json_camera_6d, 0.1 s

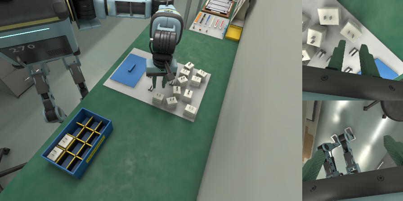R -697 -75 534, -5 59 81, -98 12 -15, 110. L 32 -66 736, -5 58 81, -100 1 -7, 27. Base. Camera 682, 5 -59 -81
{"right": {"position": [-0.697, -0.075, 0.534], "rotation": [0.182, 0.800, -0.572, -0.982, 0.118, -0.147], "gripper": 0.110}, "left": {"position": [0.032, -0.066, 0.736], "rotation": [0.053, 0.812, -0.581, -0.997, 0.015, -0.071], "gripper": 0.027}, "base": [0.000, 0.000, 0.000]}

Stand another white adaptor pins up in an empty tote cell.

{"right": {"position": [-0.697, -0.075, 0.535], "rotation": [0.182, 0.800, -0.572, -0.982, 0.118, -0.147], "gripper": 0.110}, "left": {"position": [0.034, -0.066, 0.737], "rotation": [-0.112, 0.803, -0.585, -0.992, -0.120, 0.026], "gripper": 0.027}, "base": [0.000, 0.000, 0.000]}
